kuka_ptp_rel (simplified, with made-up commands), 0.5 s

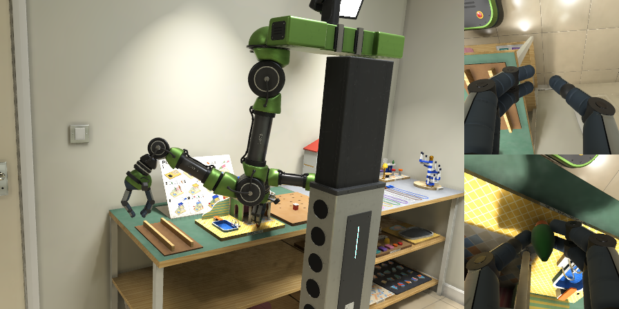R joints -43 -6 97 -38 -95 -77, 381 -32 54, 7 8 -99, -49 87 3, 19, tips 0 -19 145, 12 18 147, -12 16 146. L joints 53 -1 118 -18 -81 -155, 306 571 208, 0 0 -100, 17 99 0, 18, tips 0 18 146, 12 -17 147, -12 -17 147. Torso joints 744. Base. Camera -936 1049 680, 81 -56 -19, -56 -83 5

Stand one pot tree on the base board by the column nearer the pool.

R: PTP_REL {A1 -0.19, A2 0.24, A3 -1.17, A4 0.05, A5 0.61, A6 0.73}
R: GRIP(3.7)
R: SET_thumb({thumb_x 0.0, thumb_y 4.7, thumb_z -2.5})
R: SET_index({index_x 0.0, index_y -4.5, index_z -1.5})
R: SET_middle({middle_x 0.0, middle_y -3.1, middle_z -0.9})
